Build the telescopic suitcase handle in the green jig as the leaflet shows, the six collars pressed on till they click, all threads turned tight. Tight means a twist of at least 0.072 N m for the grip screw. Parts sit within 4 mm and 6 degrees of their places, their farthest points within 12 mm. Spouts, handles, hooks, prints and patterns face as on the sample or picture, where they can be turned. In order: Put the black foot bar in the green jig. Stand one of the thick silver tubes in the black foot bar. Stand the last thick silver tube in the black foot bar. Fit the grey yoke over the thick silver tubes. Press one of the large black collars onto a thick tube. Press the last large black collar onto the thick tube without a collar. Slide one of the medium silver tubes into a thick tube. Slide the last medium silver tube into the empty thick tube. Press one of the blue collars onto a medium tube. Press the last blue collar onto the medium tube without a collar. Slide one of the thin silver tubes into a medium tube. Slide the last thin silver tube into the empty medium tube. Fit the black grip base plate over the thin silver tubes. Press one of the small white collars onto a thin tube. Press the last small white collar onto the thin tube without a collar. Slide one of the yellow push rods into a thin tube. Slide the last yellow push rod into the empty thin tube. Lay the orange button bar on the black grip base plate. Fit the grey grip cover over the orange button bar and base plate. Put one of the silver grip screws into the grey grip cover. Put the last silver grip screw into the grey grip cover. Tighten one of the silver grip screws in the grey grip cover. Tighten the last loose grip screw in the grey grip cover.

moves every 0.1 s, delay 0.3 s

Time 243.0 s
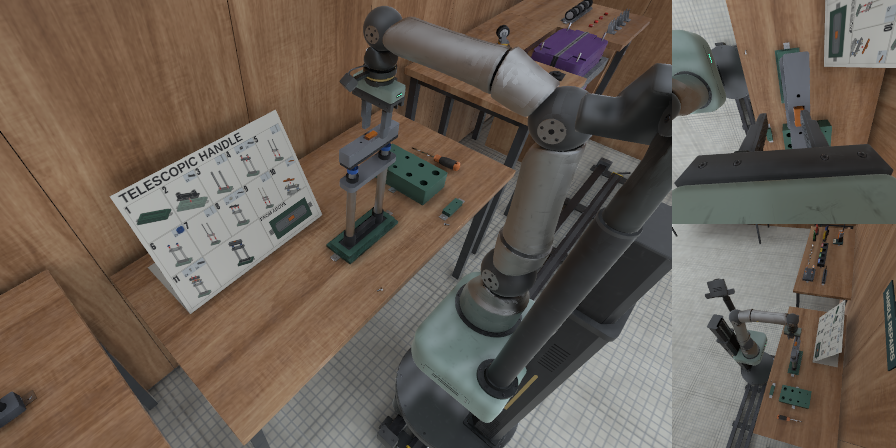C548 R527634446501600501430500572044e595588388

R505544478500506498500
R504550485500505498500
R503551487501505499500
R503552487501505499500
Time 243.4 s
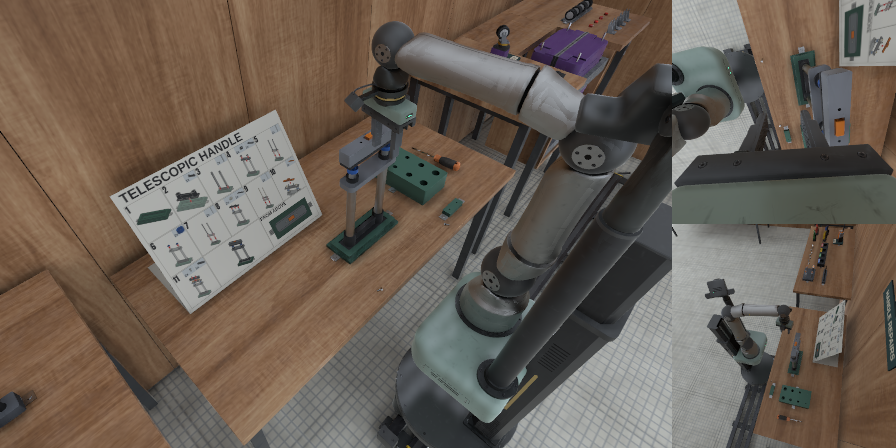C548 R531637428504600503438500578044e602588374

R503551487501505499500
R503551487501505499500
R504551487500505499500
R504551487500505498500
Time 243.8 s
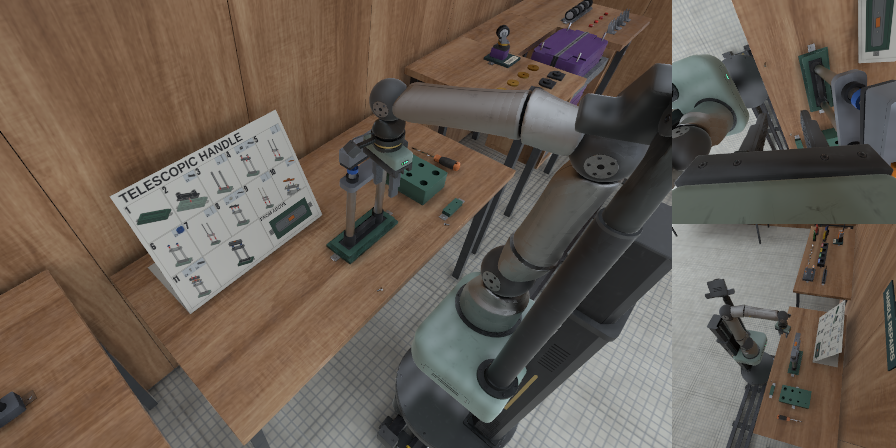C548 R533660422506600503444501583044e604589371

R503551487501505498500
R503551487501505499500
R504551487501505499500
R503551487501505499500
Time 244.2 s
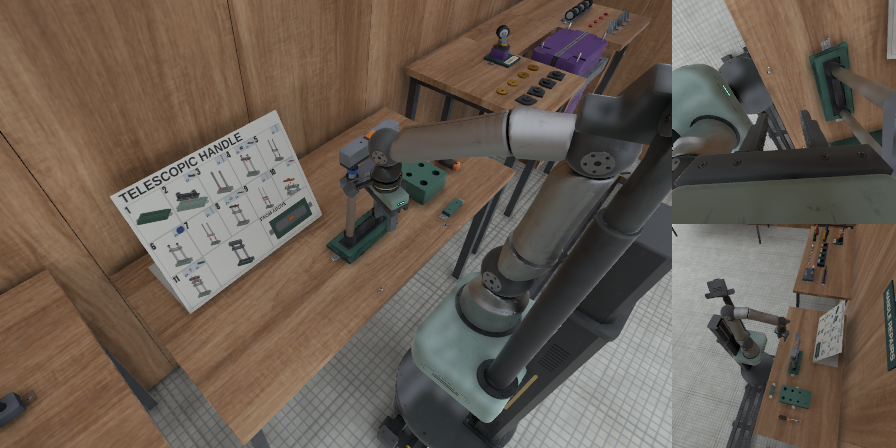C548 R535682416509600504451501587044e602588374

R503550487501505499500
R504549488501505499500
R503547489501504499500e466510541
R501537492500503500500
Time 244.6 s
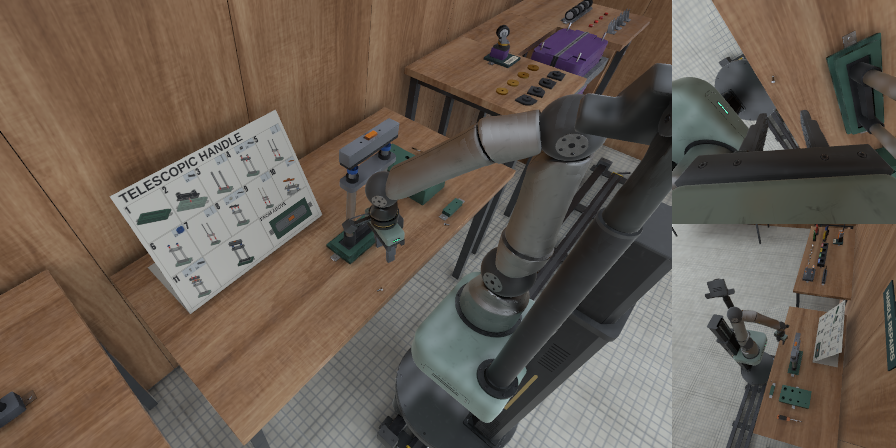C548 R536705410511599505458501591044e594588385

R501526496
R501513498
R500504500
hold
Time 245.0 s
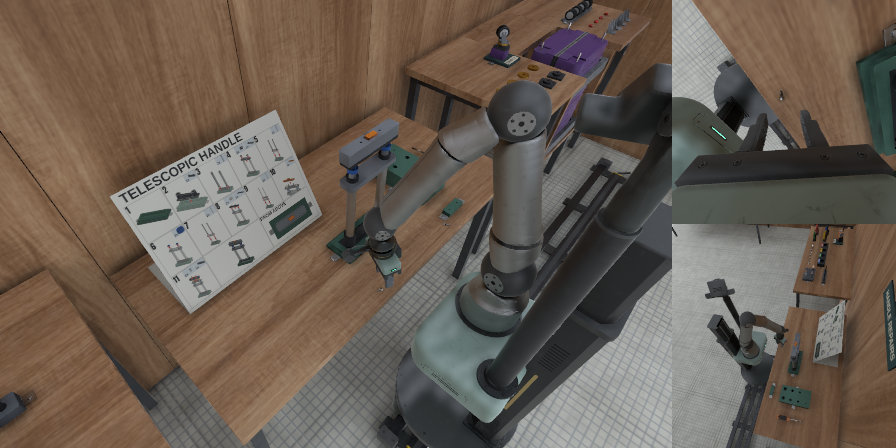C548 R537725406513599505463500593044e580592401

hold
R500503499500503500480
R499506499500505499500
R499510500500504499500
